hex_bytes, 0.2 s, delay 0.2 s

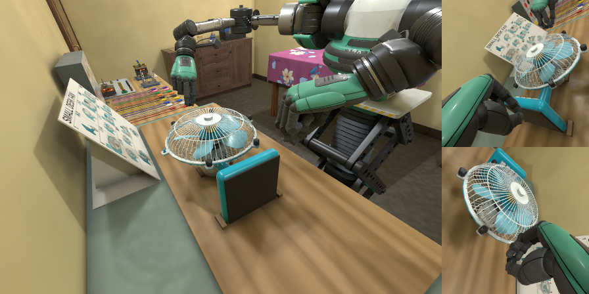R -126 248 640, -17 99 -5, 12 -3 -99, 6, tips 15 35 124, 23 54 125, 6 58 125, -10 43 56, -22 41 51. L 112 210 319, -23 97 9, 91 25 -33, 0, tips 15 -40 124, 17 -52 125, 6 -44 68, -10 -41 60, -21 -40 55. Base. Camera 1246, -5 57 82, 100 9 0

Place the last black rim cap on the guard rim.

715A807468007FB7DCFFF800800800800800800800800800800800800800800800800800800800800800FFF800800800800800800800800800800800800800800800800800800
